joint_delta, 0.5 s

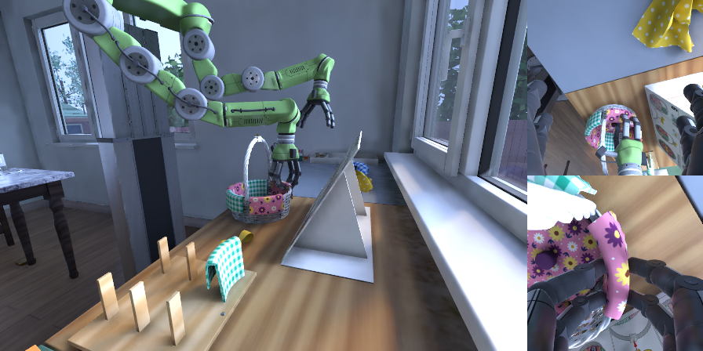R joints -40 39 -1 53 142 114 121, 494 139 82, -3 -4 -100, 48 88 -5, 15, tips 18 -13 145, 18 18 146, -18 16 146, -18 -16 145. L joints 33 15 73 18 125 156 -106, 504 417 281, -5 -26 -97, 98 -18 0, 126, tips 18 74 147, 18 -74 147, -18 -74 147, -18 74 147. Torso joints 763. Base. Camera 871 -619 328, -51 83 -24, 86 51 -4

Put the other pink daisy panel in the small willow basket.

R500494510511489521488513t500491501i500508501m500508501r500492501 L500500501500500500500500 B500500500
